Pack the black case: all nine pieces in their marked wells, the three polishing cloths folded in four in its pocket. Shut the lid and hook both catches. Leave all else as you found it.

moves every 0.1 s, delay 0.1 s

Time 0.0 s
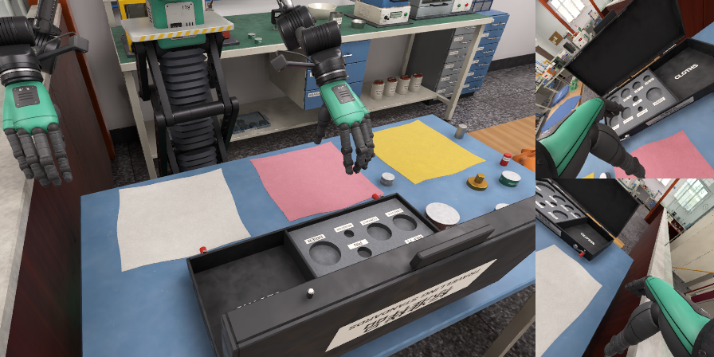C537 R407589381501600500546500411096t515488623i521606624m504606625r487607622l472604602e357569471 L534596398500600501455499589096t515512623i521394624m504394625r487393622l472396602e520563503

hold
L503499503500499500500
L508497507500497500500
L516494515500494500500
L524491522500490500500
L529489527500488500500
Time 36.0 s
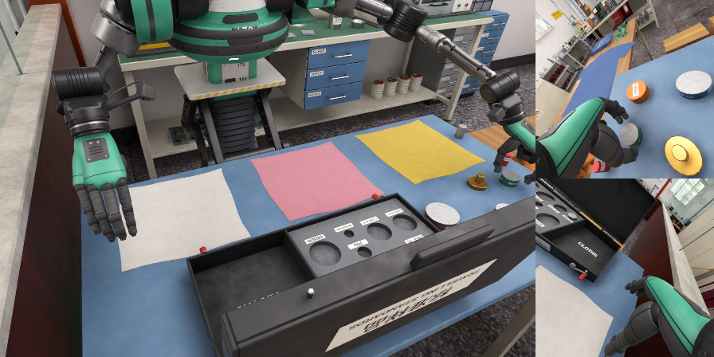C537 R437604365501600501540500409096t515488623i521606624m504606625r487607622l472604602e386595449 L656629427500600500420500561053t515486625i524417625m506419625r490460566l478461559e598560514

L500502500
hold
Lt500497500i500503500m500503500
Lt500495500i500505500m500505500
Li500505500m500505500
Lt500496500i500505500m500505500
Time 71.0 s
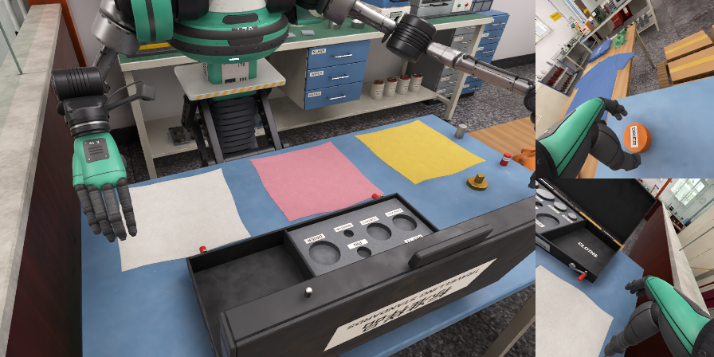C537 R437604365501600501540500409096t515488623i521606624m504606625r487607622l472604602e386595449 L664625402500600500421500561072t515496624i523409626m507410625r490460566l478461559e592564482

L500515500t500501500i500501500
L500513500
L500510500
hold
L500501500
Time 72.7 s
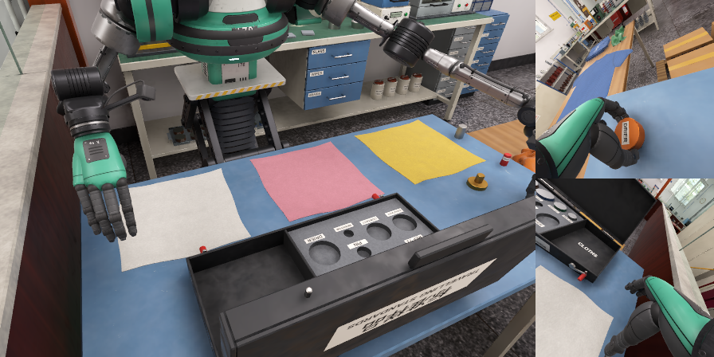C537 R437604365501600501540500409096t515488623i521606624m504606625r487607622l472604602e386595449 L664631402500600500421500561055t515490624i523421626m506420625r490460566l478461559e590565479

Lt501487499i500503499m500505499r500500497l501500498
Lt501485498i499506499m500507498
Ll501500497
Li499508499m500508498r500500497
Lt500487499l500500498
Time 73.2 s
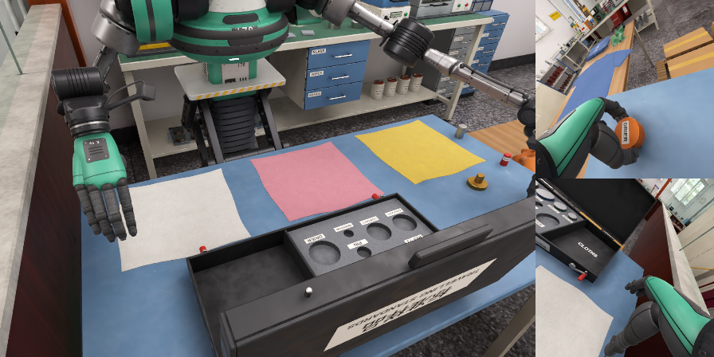C537 R437604365501600501540500409096t515488623i521606624m504606625r487607622l472604602e386595449 L664631402500600500420500561052t515487624i524420625m506421625r490460563l479461557e590565479

Lr500500497l500500498
hold
Li500506500r500500497l500499498
hold
Lr500499497l500499498
L500498500
L500495500
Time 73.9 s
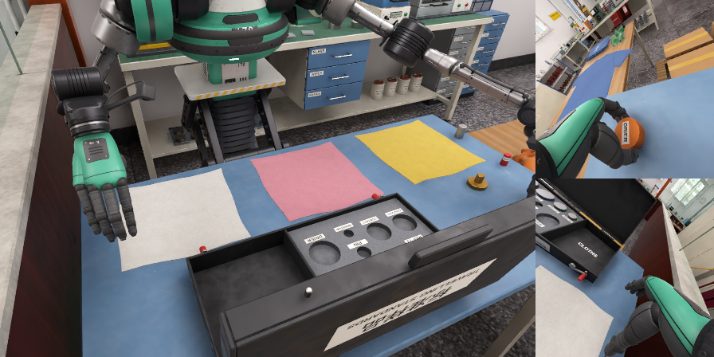C537 R437604365501600501540500409096t515488623i521606624m504606625r487607622l472604602e386595449 L664631402500600500421500561052t515487624i524421626m507421625r491459558l479459553e590565479

L500490500r499499499l500499499
L500485501
L497479500
L493473498r500498499
L483471495
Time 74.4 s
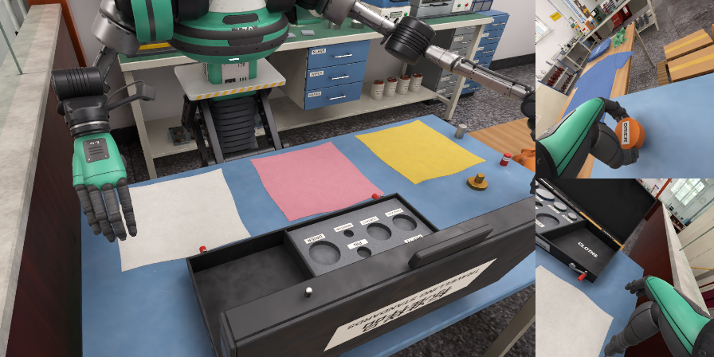C537 R437604365501600501540500409096t515488623i521606624m504606625r487607622l472604602e386595449 L663624401500600500421500561052t515488624i524421626m507421625r490458556l478458551e593564484

L472473492500501500500e508495519
L462479489500503500500
L456485487500504501500
L453490486500505501500
L452493486500506501500
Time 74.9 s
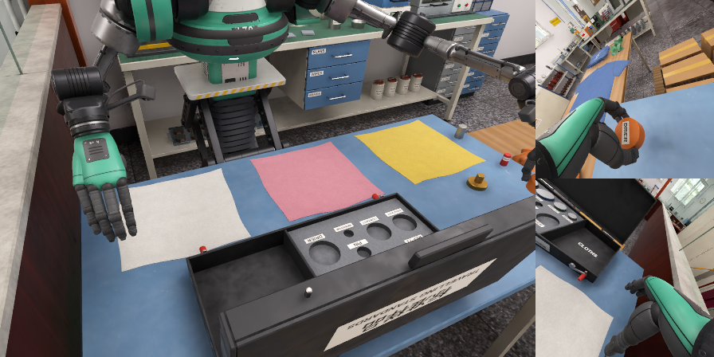C537 R437604365501600501540500409096t515488623i521606624m504606625r487607622l472604602e386595449 L648613397501600499423501563052t515488624i524421626m507421625r490457556l478458551e595563491

L452495486500507500500
L452496486501508500500
L452496485500508501500t501486498i499507499m500507499e499502497
L452497485500508501500
L452497486500508500500
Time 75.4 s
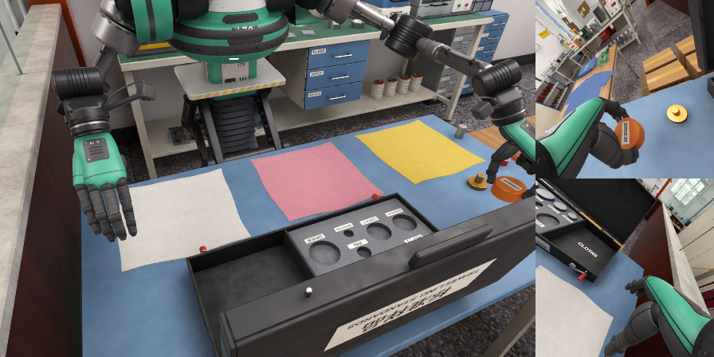C537 R437604365501600501540500409096t515488623i521606624m504606625r487607622l472604602e386595449 L623611390500600500431500572052t515487624i524421626m507421625r490457556l478458551e595565492

L451497486500508500500
L452498486500508501500
L452498486500509501500
L452499485500509500500
L452499485500509500500
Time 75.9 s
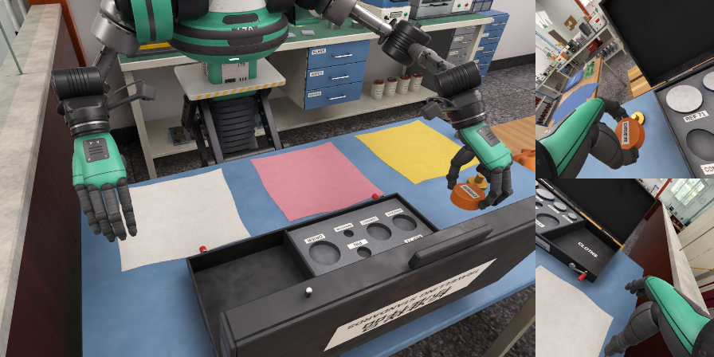C537 R437604365501600501540500409096t515488623i521606624m504606625r487607622l472604602e386595449 L598610383500600500442500582052t515487624i524421625m507421625r490457556l478458551e592568488

L452499485500508500500e491504482
L452499486500508501500
L452499486500508501500
L452500485500507500500
L452500485500506500500
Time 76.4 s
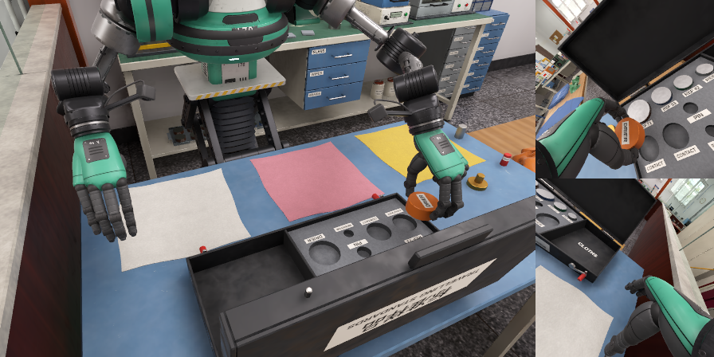C537 R437604365501600501540500409096t515488623i521606624m504606625r487607622l472604602e386595449 L573610375500600500455500589052t515487624i524421625m507421625r490457556l478458551e586572479

L452501485500506500500
L452501485500505500500e481503476
L452502485500504500500e480502475
L454502484500503500500e477502475
L455504484e474503476
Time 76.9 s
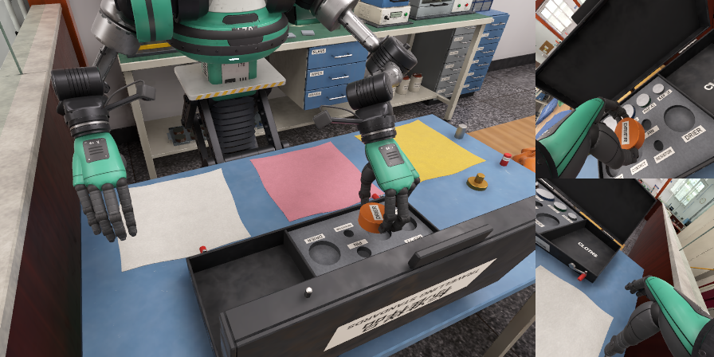C537 R437604365501600501540500409096t515488623i521606624m504606625r487607622l472604602e386595449 L548611367500600500464500593052t515487624i524421625m507421625r490457556l478458551e577574466

L460505485e474502479
L467509487e477502483
L477513490t502486499
L487516494
L495516497
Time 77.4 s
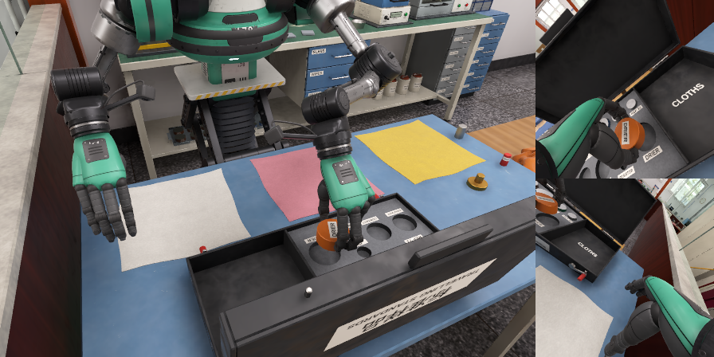C537 R437604365501600501540500409096t515488623i521606624m504606625r487607622l472604602e386595449 L530615360500600500465500594052t515488624i524421625m507421625r490457556l478458551e564575456

L499511499
L500506500
hold
hold
hold
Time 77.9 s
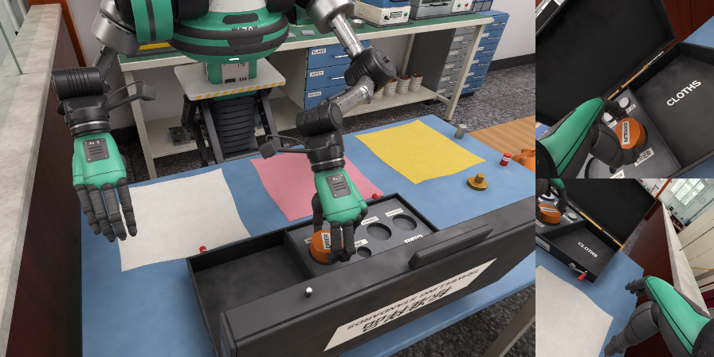C537 R437604365501600501540500409096t515488623i521606624m504606625r487607622l472604602e386595449 L528620359500600500465500594052t516488624i524421625m507421625r490457556l478458551e562577456

hold
L500500502
L500501502
L500502501
L500503500
L500504500t500486498
L500504500
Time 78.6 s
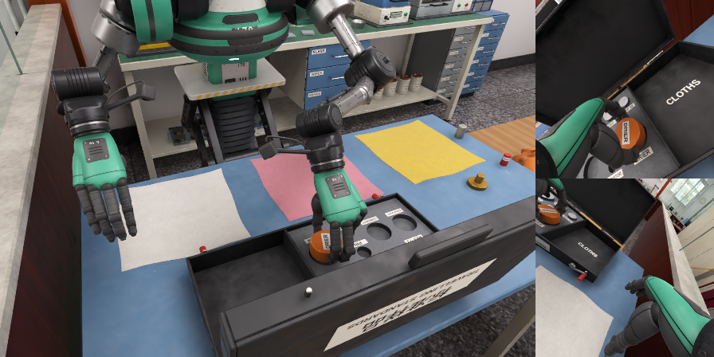C537 R437604365501600501540500409096t515488623i521606624m504606625r487607622l472604602e386595449 L528621360500600500465500594052t516488624i524421625m507421625r490457556l478458551e562577457

L500504500
L500504500
L500504501
hold
L500501500
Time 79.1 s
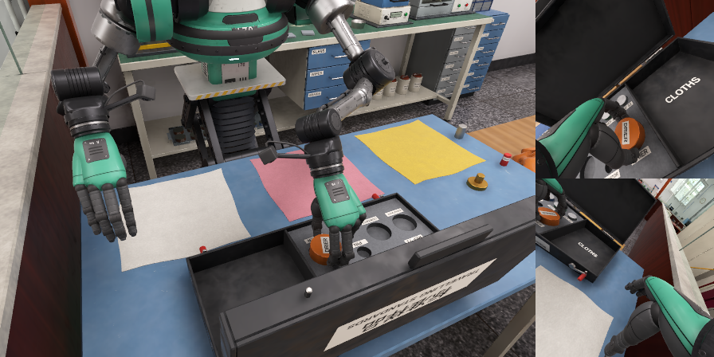C537 R437604365501600501540500409096t515488623i521606624m504606625r487607622l472604602e386595449 L528623360500600500465500594052t516488624i524421625m507421625r490457556l478458551e562578457

hold
hold
hold
Lt500493500i499503500m500503500
L500498500t500499500i500501500m500501500
Lt500501500i500499500m500499500
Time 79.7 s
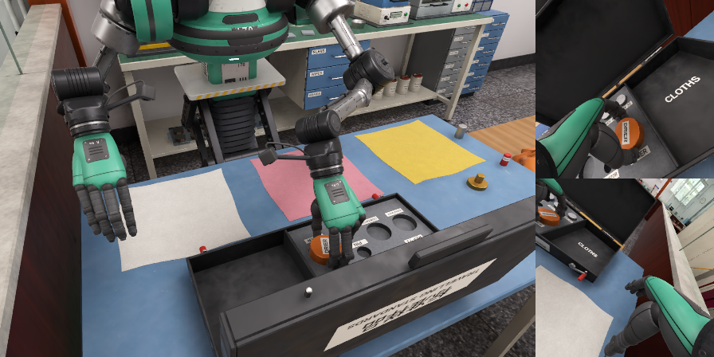C537 R437604365501600501540500409096t515488623i521606624m504606625r487607622l472604602e386595449 L528624360500600500465500594053t516488624i524420625m507421626r490457556l478458551e562578457

Lt500501500i500498500m500498500
Lt500502500i500497500m500497500
Lt500503500i500497500m500497500
L500496501i500497500m500496500
L500491501t500501500r500501502l500502504
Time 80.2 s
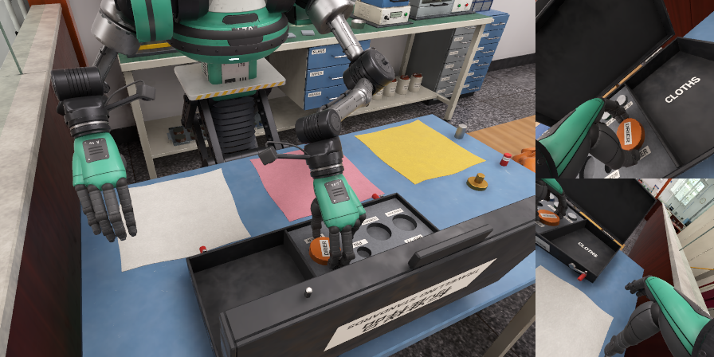C537 R437604365501600501540500409096t515488623i521606624m504606625r487607622l472604602e386595449 L528623360500600500465500594060t516492624i524417625m507417626r490457556l478458551e562578457

L501482501t499500500r500502506l500501504
L504476503t499499500m499500500r500502504l501503504
L515474507500499500500m500501500r500502506l501502503
L528478511500497500500t500497500i500502500m500502500r500501506l501501504e522492510
L539486512500496500500t500495500r500500504
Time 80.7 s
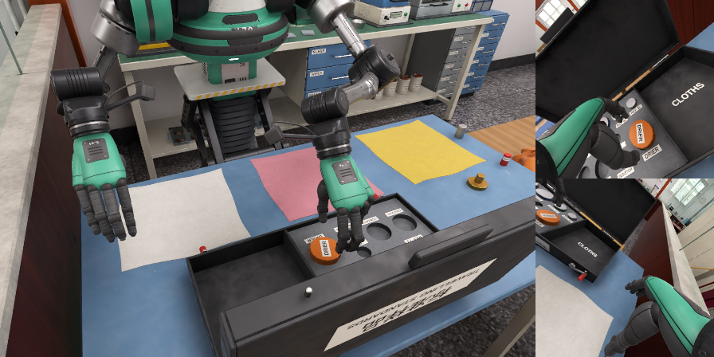C537 R437604365501600501540500409096t515488623i521606624m504606625r487607622l472604602e386595449 L534612362500600500464500593060t515491624i524416625m506416626r490460563l479462557e568575459

L545493511500496500500t500498500m500502500r500500503
L547497510501495500500t500497500i500501500m500502500r500500501
L547497508501494500500t500493500i500504500m500505499r500500499l500499499
L547498507500494500500t500499500i500501500m500501500r499500500l500500501
L547499507500494500500t500495500i500503500m500503500r500500499l500500499
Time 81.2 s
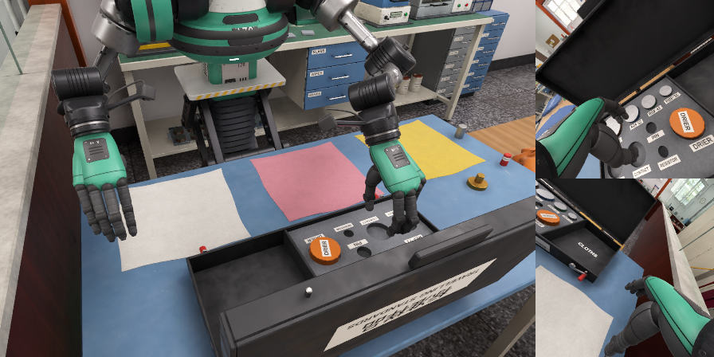C537 R437604365501600501540500409096t515488623i521606624m504606625r487607622l472604602e386595449 L555610366500600500456500590050t515485624i524419625m506420625r490460565l479461559e576574466

L548500507500494500500t500501500m500501500r500500501l500500501e515493514
L547500505500494500500t500499500i500503500m500502500e514492512
L548500504500494500500t500497500m500502500e511493510
L547501503500494500500t500499500i500502500e509494508
L548501503500495500500t500496500i500502500m500502500r500500499
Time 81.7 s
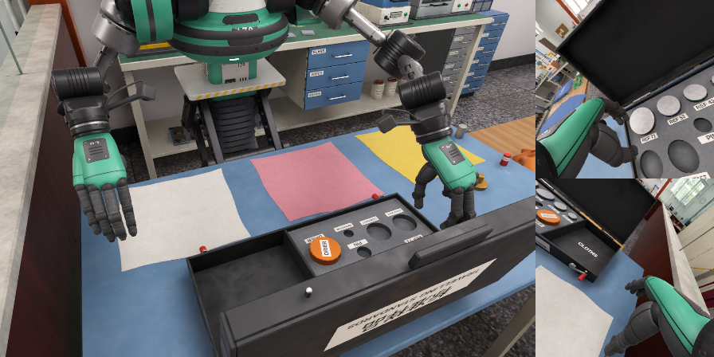C537 R437604365501600501540500409096t515488623i521606624m504606625r487607622l472604602e386595449 L580610369500600500447500585046t515483624i524422626m506422625r490460566l478461560e584571473

L547501502500495500500t500499500i500502500m500502500r500501500
L547502501t500497500i500502500r500500499
L545505500t499500500i500502500m500502500r500500501
L538509500t500497500i500502500r500499500
L529511499t500501500i500501500
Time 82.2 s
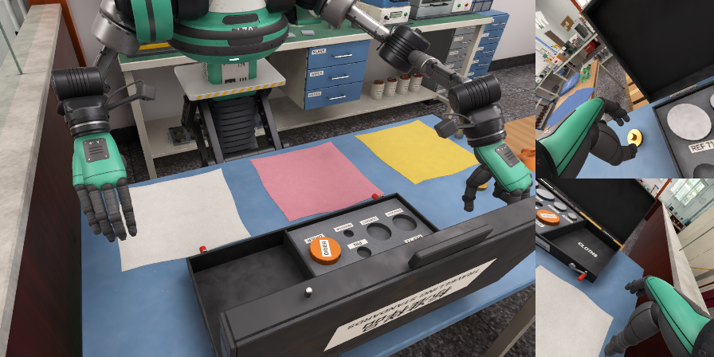C537 R437604365501600501540500409096t515488623i521606624m504606625r487607622l472604602e386595449 L604612370499600500442499581041t515480624i524425626m506425625r490460566l478461560e586568475

L517511499
L508509500t500501500
hold
hold
L499500500
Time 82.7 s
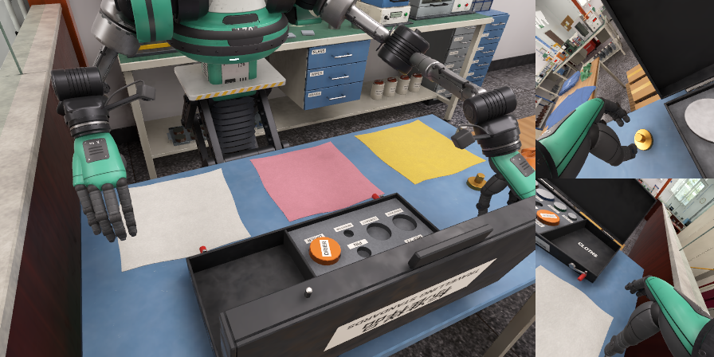C537 R437604365501600501540500409096t515488623i521606624m504606625r487607622l472604602e386595449 L611616369500600500442500582040t515481624i524426626m506426625r490459566l478461560e586568474

hold
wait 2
L500503500500499500500t500499500i500501500m500501500
L500507500t500497500i500503500m500503500
L500511501t500495499m500502499
L500513501t500498500m500502500
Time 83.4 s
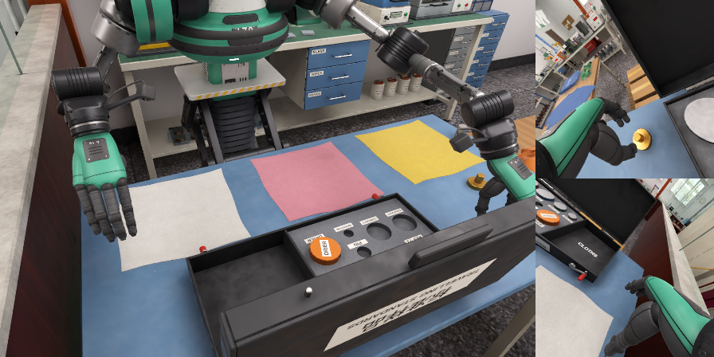C537 R437604365501600501540500409096t515488623i521606624m504606625r487607622l472604602e386595449 L610618369500600500441500581037t515479624i524428626m506427625r490459566l478461560e585569474

L500515501500500499500t500498500i500502500
L499515500t500494499i500504499m500503500r500500498l501500498
L500514500t499500500i500501500m500500501r500501500l501500500
L500514501t500494499i500503499m500503499r500500499l500500499
L500512501t500502500i500499500m500501500r500500501l500500501
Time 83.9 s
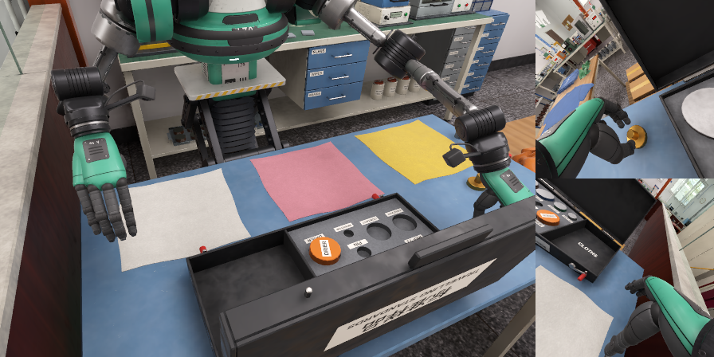C537 R437604365501600501540500409096t515488623i521606624m504606625r487607622l472604602e386595449 L611626370500600500441500581030t515475624i524431625m506429625r490460565l479461559e584571473

L499509500t500497500i500501500m500502499
L500505500t500503501i500499501m500500501
hold
hold
Lt500497500i500503500m500503500
Lt500494500i500506500m500506500
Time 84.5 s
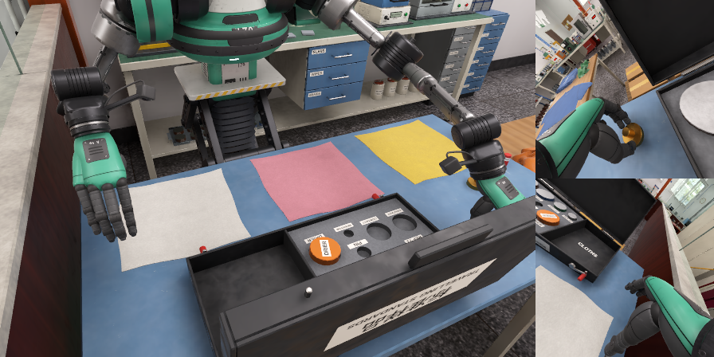C537 R437604365501600501540500409096t515488623i521606624m504606625r487607622l472604602e386595449 L610629370500600500441500581030t515476625i524431626m506431626r490460566l479461559e583572473

Li500506500
Lt500495500i500506500m500506500
Lt500496500i500506500m500506500
Lt500496500i500506500m500506500
Lt500495500i500507500m500506500
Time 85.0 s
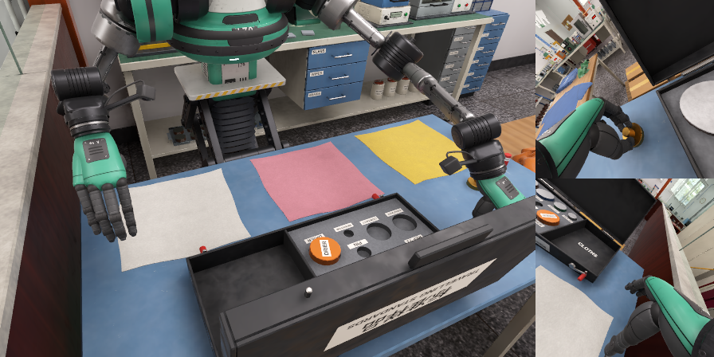C537 R437604365501600501540500409096t515488623i521606624m504606625r487607622l472604602e386595449 L610629370500600500441500581014t515468625i524439626m506440626r490460566l479461559e583572473

Lt500499499i500503499m500502499
Lt501492498i499505498m500503498r500500499l500500499
Lt501485495i498507497m500506497r500500497l500500497
Lt502481493i498509496m499508496
Lt502482494r500500497l501500497
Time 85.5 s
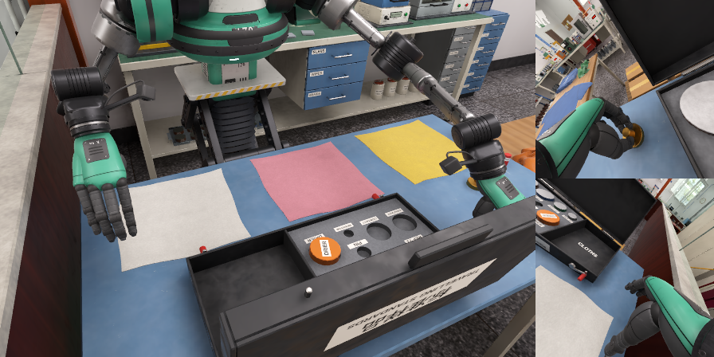C537 R437604365501600501540500409096t515488623i521606624m504606625r487607622l472604602e386595449 L610629370500600500441500581010t515467624i524442626m507442625r490460564l479461558e583572473

Lt502482494i498510496m499508496r500500497l501499498
Ll501499498
Lm500507497r500500497l500500498
Ll500500498
Lt502485495i498510497m500505498r500499497l500500498
L500498500t501488497i498508498m500504499l500499498
L500493500t501488496r500499498l500499498
